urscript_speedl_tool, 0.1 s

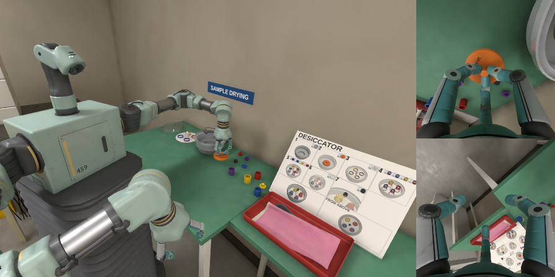R -60 480 379, 18 92 35, 44 -39 81, 80, tips 0 -48 147, 41 24 147, -42 24 147. L 87 541 947, 0 100 0, -36 0 93, 10, tips 0 12 146, 13 -8 146, -10 -6 146. Base. Camera 616, 1 44 90, 100 -3 0

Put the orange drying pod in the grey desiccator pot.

speedl(in_tool([0.000, 0.000, 0.000, 0.00, 0.00, 0.00]), a=5) # right
rq_move(111) # right
set_thumb([0.000, 0.000, 0.000]) # right
set_index([0.000, 0.000, 0.000]) # right
set_middle([0.000, 0.000, 0.000]) # right
speedl(in_tool([0.000, 0.017, -0.079, 0.06, 0.08, 0.00]), a=5) # left
rq_move(255) # left
set_thumb([0.000, 0.000, 0.000]) # left
set_index([0.000, 0.000, 0.000]) # left
set_middle([0.000, 0.000, 0.000]) # left
set_base([0.000, 0.000, 0.00])
